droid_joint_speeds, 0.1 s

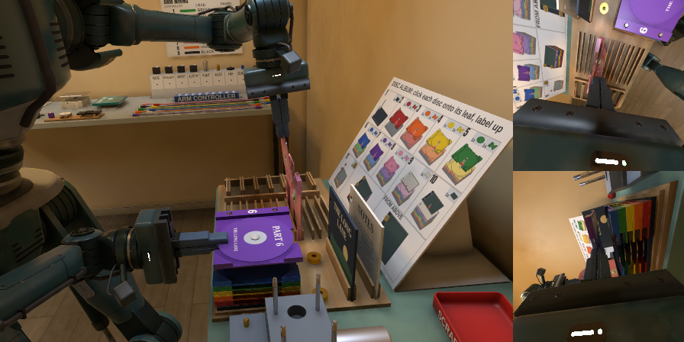R joints 32 24 -100 105 114 73 14, 389 26 93, 94 35 1, 0 2 -100, 0. L joints 77 53 -74 113 79 -97 -12, 442 232 213, 10 4 -99, -93 -35 -10, 0. Torso joints 405. Base. Camera 603 -435 421, -28 88 -39, 96 29 -5

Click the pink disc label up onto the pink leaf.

[0.00, 0.00, 0.00, 0.00, 0.00, 0.00, 0.00, 1.00, -0.03, -0.02, -0.02, -0.03, -0.04, 0.03, -0.01, 1.00, 0.000, 0.000, 0.000, 0.00]
